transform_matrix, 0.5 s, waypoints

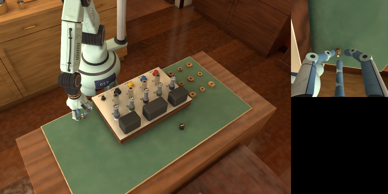R 287 -250 48, -1 0 -100, -33 -94 0, 28, tips 0 -22 147, 19 11 147, -19 11 147. Base. Camera 1017 -381 999, -52 38 -77, 56 83 3
matrix: 0.945 -0.328 -0.007 0.287 -0.328 -0.945 0.003 -0.250 -0.008 0.000 -1.000 0.048; gripper: 0.028; thumb: 0.000 -0.022 0.147; index: 0.019 0.011 0.147; middle: -0.019 0.011 0.147
base: 0.000 0.000 0.000

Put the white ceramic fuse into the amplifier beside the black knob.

matrix: 0.945 -0.328 -0.006 0.286 -0.328 -0.945 0.002 -0.250 -0.006 0.000 -1.000 0.044; gripper: 0.009; thumb: 0.000 -0.012 0.147; index: 0.010 0.006 0.147; middle: -0.010 0.006 0.147
